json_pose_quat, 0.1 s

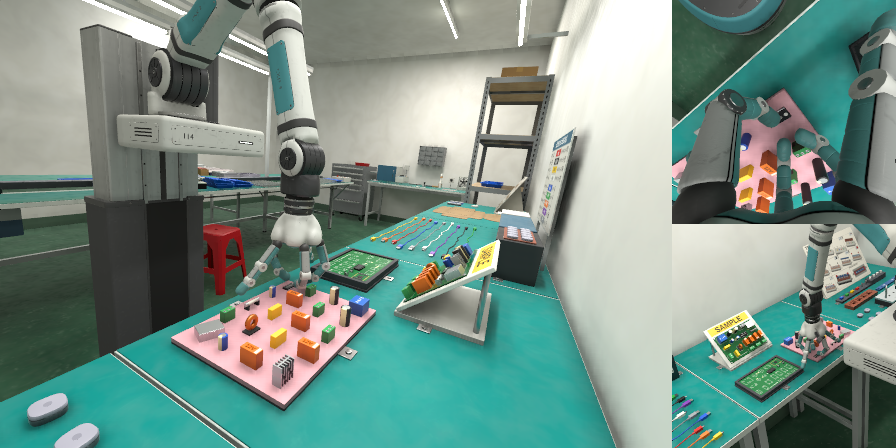R 503 -47 14, 0 0 -100, 100 1 0, 26, tips 0 -21 133, 112 -36 130, 12 17 133, -12 17 133, -112 -36 130. Base. Camera 850 -522 275, -47 86 -22, 86 50 9
{"arm": {"position": [0.503, -0.047, 0.014], "rotation": [0.000, 0.705, 0.710, 0.001], "gripper": 0.026, "thumb": [0.000, -0.021, 0.133], "index": [0.112, -0.036, 0.130], "middle": [0.012, 0.017, 0.133], "ring": [-0.012, 0.017, 0.133], "little": [-0.112, -0.036, 0.130]}, "base": [0.000, 0.000, 0.000]}

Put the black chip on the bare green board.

{"arm": {"position": [0.498, -0.048, 0.009], "index": [0.114, -0.037, 0.128], "middle": [0.013, 0.017, 0.133], "ring": [-0.013, 0.017, 0.133], "little": [-0.114, -0.037, 0.128]}, "base": [0.000, 0.000, 0.001]}
